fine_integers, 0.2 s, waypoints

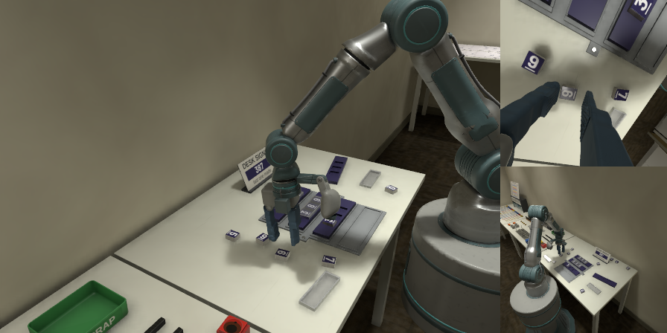R 394 298 59, -14 -4 -99, -97 -20 15, 40. Base. Camera -32 1035 678, 54 -72 -44, -80 -60 -1
39361,29801,5904,23419,-19015,-1332,4040,0,0,0

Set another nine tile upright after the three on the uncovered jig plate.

39612,30891,3947,23555,-18974,-1376,4103,109,-35,2
